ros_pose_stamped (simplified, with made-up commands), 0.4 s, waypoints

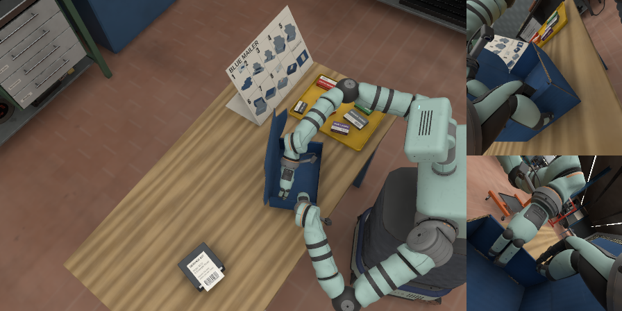R 590 119 93, 13 23 -96, 5 97 24, 0, tips 13 38 102, 18 50 107, 3 38 105. L 521 129 37, 11 0 -99, -22 97 -2, 4, tips 13 -31 102, 17 -47 104, 3 -50 103. Base. Camera 497 679 1423, 20 -45 -87, -96 -25 -10
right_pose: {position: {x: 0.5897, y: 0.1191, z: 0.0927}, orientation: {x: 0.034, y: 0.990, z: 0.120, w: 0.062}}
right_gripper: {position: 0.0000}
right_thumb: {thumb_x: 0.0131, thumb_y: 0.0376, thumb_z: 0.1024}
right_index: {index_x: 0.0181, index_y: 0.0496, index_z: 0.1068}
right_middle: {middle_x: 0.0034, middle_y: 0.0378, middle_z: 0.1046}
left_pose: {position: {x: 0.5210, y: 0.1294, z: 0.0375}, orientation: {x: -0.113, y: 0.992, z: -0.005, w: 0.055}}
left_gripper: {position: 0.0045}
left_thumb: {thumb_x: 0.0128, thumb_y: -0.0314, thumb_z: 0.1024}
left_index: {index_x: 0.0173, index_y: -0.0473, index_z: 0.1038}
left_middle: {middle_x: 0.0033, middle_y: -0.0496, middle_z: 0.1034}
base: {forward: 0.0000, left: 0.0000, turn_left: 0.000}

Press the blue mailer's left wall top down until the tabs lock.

right_pose: {position: {x: 0.5918, y: 0.1196, z: 0.0930}, orientation: {x: 0.036, y: 0.992, z: 0.108, w: 0.062}}
right_gripper: {position: 0.0005}
right_thumb: {thumb_x: 0.0115, thumb_y: 0.0374, thumb_z: 0.1024}
right_index: {index_x: 0.0176, index_y: 0.0414, index_z: 0.1045}
right_middle: {middle_x: 0.0034, middle_y: 0.0375, middle_z: 0.1045}
left_pose: {position: {x: 0.5220, y: 0.1301, z: 0.0355}, orientation: {x: -0.114, y: 0.992, z: -0.007, w: 0.054}}
left_gripper: {position: 0.0004}
left_thumb: {thumb_x: 0.0207, thumb_y: -0.0629, thumb_z: 0.0838}
left_index: {index_x: 0.0167, index_y: -0.0261, index_z: 0.0927}
left_middle: {middle_x: 0.0043, middle_y: -0.0341, middle_z: 0.0950}
base: {forward: 0.0001, left: 0.0000, turn_left: 0.000}
